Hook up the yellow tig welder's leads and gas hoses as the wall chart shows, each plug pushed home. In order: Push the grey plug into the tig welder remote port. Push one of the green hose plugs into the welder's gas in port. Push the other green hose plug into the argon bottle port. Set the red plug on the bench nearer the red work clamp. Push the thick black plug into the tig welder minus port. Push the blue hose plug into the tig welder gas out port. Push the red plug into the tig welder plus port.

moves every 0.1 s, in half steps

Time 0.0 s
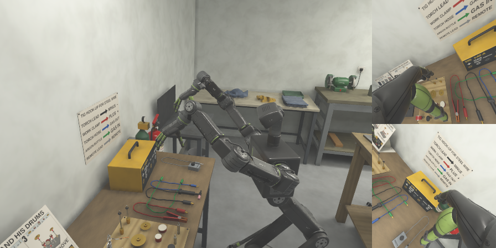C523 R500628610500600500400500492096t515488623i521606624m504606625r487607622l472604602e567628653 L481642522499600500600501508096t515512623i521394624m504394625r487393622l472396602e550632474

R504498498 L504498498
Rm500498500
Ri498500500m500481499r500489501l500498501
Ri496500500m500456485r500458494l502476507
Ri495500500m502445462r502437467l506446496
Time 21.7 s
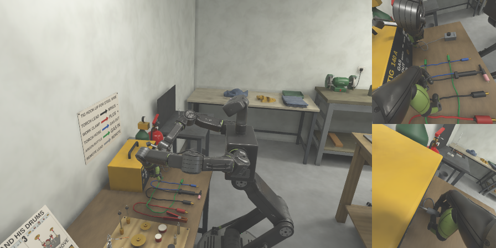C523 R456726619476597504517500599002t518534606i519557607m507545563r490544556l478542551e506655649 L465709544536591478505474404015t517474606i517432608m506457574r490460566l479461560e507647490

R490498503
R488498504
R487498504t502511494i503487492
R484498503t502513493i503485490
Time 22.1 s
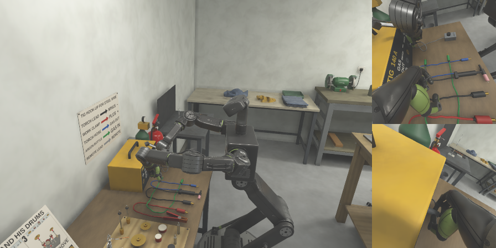C523 R453726620476597504517500599002t518534605i518557607m507545563r490544556l478542551e506655648 L466709544536591478505474404015t517474606i517432608m506457574r490460566l479461560e507647490

R486498503t502516491i504483488
R484498503t502518490i504481487
R482498504t504519489i505479485
R479498503t504520488i505478484
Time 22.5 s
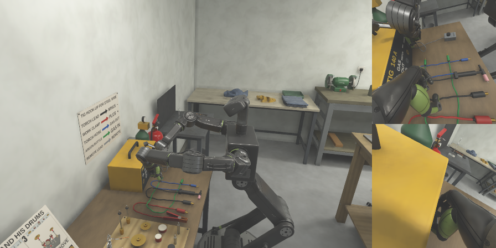C523 R452726620476597504517500598001t517535605i519557607m507545563r490544556l478542551e506656647 L466708544535591478505474404015t517474606i517432608m506457574r490460566l479461560e507647490

R481496503
R487496502
R491496500
R493496499
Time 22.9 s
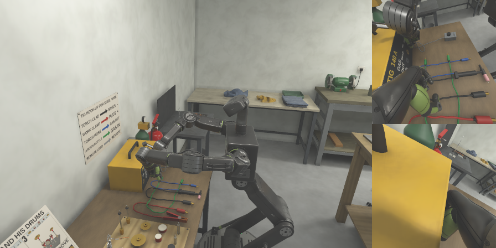C523 R450726620476597504517500598001t517535605i518558607m507545563r490544556l478542551e505657646 L466709545536591477505474404015t517474606i517432608m506457574r490460566l479461560e507647490

R491498500
R489500501
R488500504
R489498505
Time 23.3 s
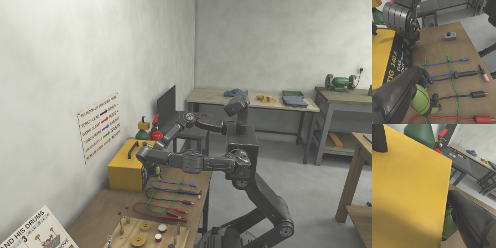C523 R450726620476597504517500598001t517536604i518558607m507545563r490544556l478542551e505657645 L466708544535591478505474404015t517474606i517432608m506457574r490460566l479461560e507647490

R487498506
R486496507
R487496504
hold
R487496502
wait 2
R497496504t502511495i502488494
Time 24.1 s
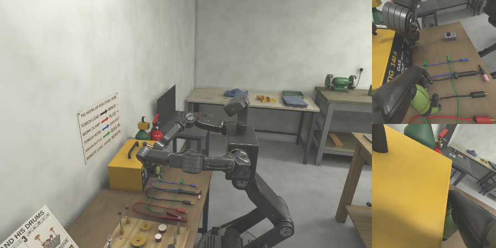C523 R450726620476597504517500598001t516536604i518558607m507545563r490544556l478542551e505657645 L466708544535591478505474404015t517474606i517432608m506457574r490460566l479461560e507647490

R504496504t501500500i500499500
R504496504t500498500i500502500
Rt500496501i500503499
Rt499490501i499508499m500499503r500499502l500499501
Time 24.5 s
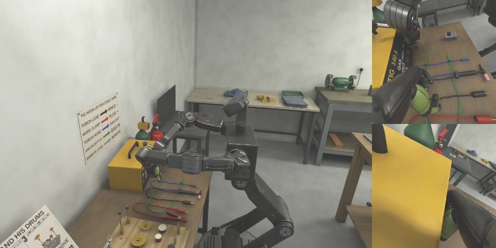C523 R450726620476597504517500599005t516533605i518561608m507545563r490544556l478542551e505656646 L465709544536591478505474404015t517474606i517432608m506457574r490460566l479461560e507647490

R505494502t500489502i499509500m500499506r500498505l501497503
R509476500t500494500i499506500r500499503l500499504
R518456500t501499500m500500506r500498506l501499503
R541450498t501502500m500500506r500500504l500501504
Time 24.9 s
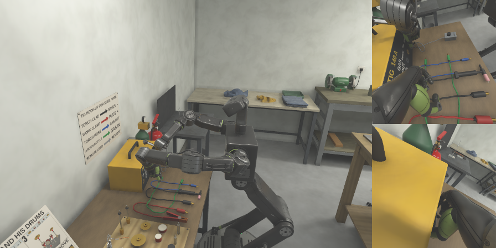C523 R451721620476597504517500599017t516524606i517569607m507544569r490542560l478540555e506653648 L465709544536591478505474404015t517474606i517432608m506457574r490460566l479461560e507647490

R564452495l501499504
R580448499499494503500r500500502l501499504
R582442508496486504500
R572432525494472510500e547434573
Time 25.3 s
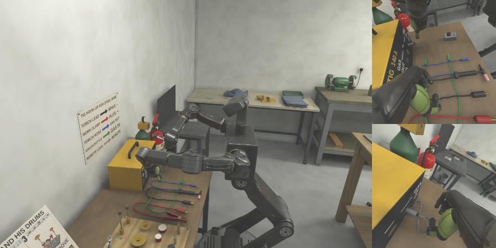C523 R466710620474596502512502599015t517526607i517569607m507544574r490541564l479539559e511643657 L465709544536591478505474404015t517474606i517432608m506457574r490460566l479461560e507647490

R560422540491460513500r500499501e571416585
R553416549488454517500e589426603
R551416553486450518500r500499501e597458619
R547418555486448516500e608490632
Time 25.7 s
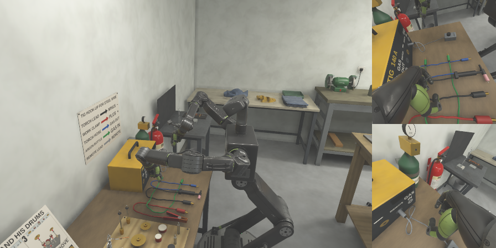C523 R478693628464592484478509597015t517526607i517569607m507544574r490540565l479539559e529629679 L466709544536591478505474404015t517474606i517432608m506457574r490460566l479461560e507647490

R544418557483446515500e616528639 L502498504498502501500
R538420559480444514500 L505496506495514503500
R534420564478442513500 L508494512490530503500
R530424565476440510500 L511496517484546503500
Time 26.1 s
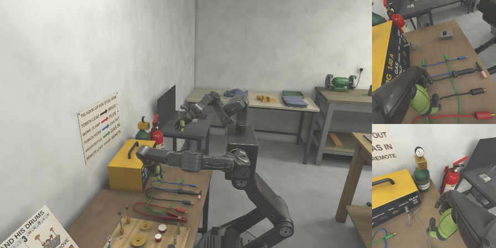C523 R486676640467584457440517578015t517526607i517569607m507544574r490540566l479539559e555639707 L466708545532590471495471405015t517474606i517432608m506457574r490460566l479461560e505646493

R524428566475442508500 L512498519480556505500
R518436563475444508500 L512496521479562508500
R514444556477448507500 L513496518480566510500
R511456544482458504500 L512496516483566511500
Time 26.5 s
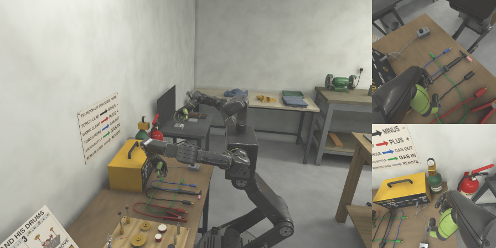C523 R491662653487572432413525543015t517526607i517569607m507544574r490540566l479539559e573656717 L467708549508585448457456421015t517474606i517432608m506457574r490460566l479461560e501643504

R508466530487468502500 L512498514484566512500
R504480513494482501500 L513498513487566515500e501474533
L512498512490566516500
L512498512492566515500
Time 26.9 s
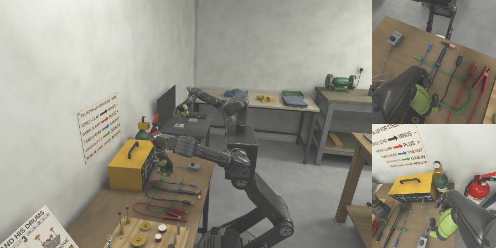C523 R492658657497568427408526528015t517526607i517569607m507544574r490540566l479539559e574658718 L468707552472578444432443455015t517474606i517432608m506457574r490460566l479461560e501638510

L512500512494566514500
L512498510496566515500
L509498509500566513500
L508500507501568511500
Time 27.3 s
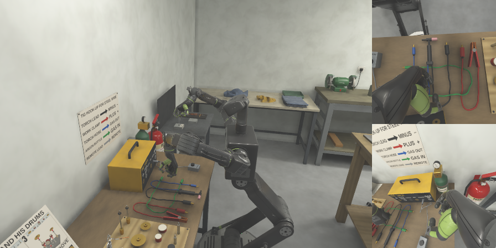C523 R492658657497568427408526528015t517526607i517569607m507544574r490540566l479539559e574658718 L469707556440571464425434494015t517474606i517432608m506457574r490460566l479461560e503635509

L507502505503568510500e514494473
L507502505504568507500
L507502505503568505500
L504502507504568503500
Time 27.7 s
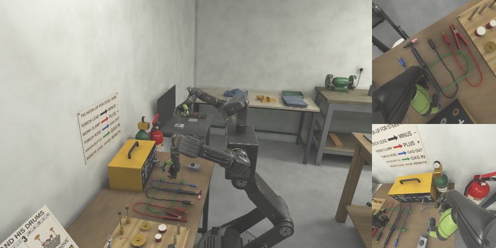C523 R492658657497568427408526528015t517526607i517569607m507544574r490540566l479539559e574658718 L469708559426567500436429529015t517474606i517432608m506457574r490460566l479461560e506635502

L502502508503568501500
L502504508502568499500e514514460
L501504506499570498500
L501502506496570497500
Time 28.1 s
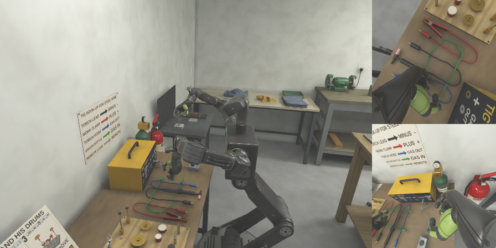C523 R492658657497568427408526528015t517526607i517569607m507544574r490540566l479539559e574658718 L470709563436567536458429557015t517474606i517432608m506457574r490460566l479461560e508638493

L500504509494568496500
L498506510491568495500
L497506513489568496500
L498506514488568499500e497506499
